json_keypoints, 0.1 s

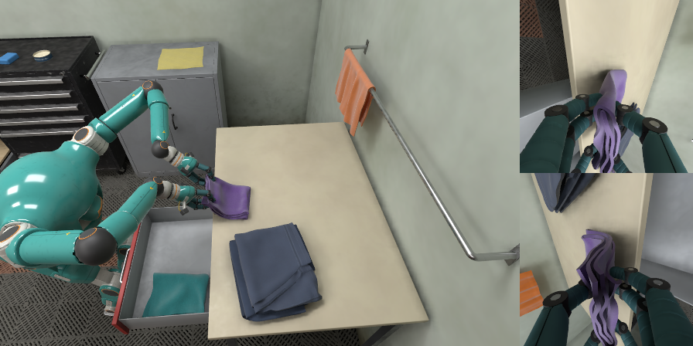R 601 58 876, 71 27 -65, -66 -8 -75, 6, tips 0 -13 145, 12 12 144, -12 7 147. L 587 164 879, 76 -8 -64, 65 9 76, 5, tips 0 12 146, 12 -13 146, -12 -9 147. Base. Camera 835 -626 1802, -4 67 -74, 100 5 0
{"right": {"points": [516.1, 26.3, 954.6, 609.6, 59.3, 885.8, 592.5, 57.2, 866.4], "thumb": [0.0, -13.2, 145.3], "index": [11.5, 12.4, 144.1], "middle": [-11.5, 7.5, 147.4]}, "left": {"points": [495.2, 174.3, 956.5, 594.8, 165.4, 889.0, 578.5, 163.1, 869.9], "thumb": [0.0, 11.5, 145.9], "index": [11.5, -12.5, 145.9], "middle": [-11.5, -8.9, 147.3]}, "base": [0.0, 0.0, 0.000]}

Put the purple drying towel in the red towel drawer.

{"right": {"points": [529.6, 27.6, 991.8, 614.7, 59.4, 912.7, 600.1, 57.5, 898.8], "thumb": [0.0, 10.9, 132.2], "index": [11.5, 1.9, 139.3], "middle": [-11.5, -13.6, 136.6]}, "left": {"points": [508.4, 175.4, 994.6, 599.6, 165.1, 916.6, 585.3, 163.2, 902.8], "thumb": [0.0, -14.0, 131.8], "index": [11.5, 4.3, 138.7], "middle": [-11.5, 10.9, 137.5]}}
